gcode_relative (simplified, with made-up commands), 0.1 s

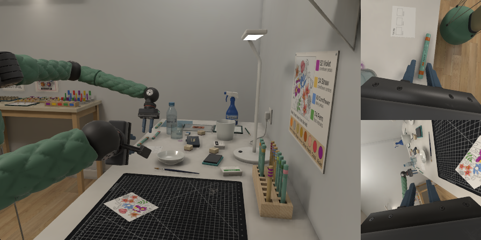R 711 -8 205, -2 94 -34, 1 -34 -94, 28. L 542 682 57, 1 -49 -87, -100 5 -4, 27. Base. Camera 997 -749 457, -18 96 -22, 98 19 0

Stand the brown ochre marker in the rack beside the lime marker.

T2 G91 G1 X-1.4 Y1.1 Z-3.6 A0.1 B0.2 C0.1 S27.1
